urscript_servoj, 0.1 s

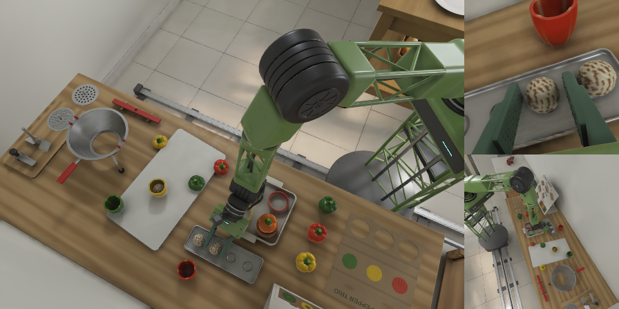R joints -7 65 111 141 52 3, 920 228 25, 59 57 -57, 70 -72 0, 47. Torso joints 870. Base. Camera 908 403 1055, -11 -43 -90, -97 24 1
servoj([-0.1234, 1.1369, 1.9358, 2.4618, 0.9106, 0.0514])
rq_move(140)
set_torso([0.870])
set_base([0.000, 0.000, 0.0000])

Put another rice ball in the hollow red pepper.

rq_move(172)
set_base([0.000, 0.000, -0.0004])
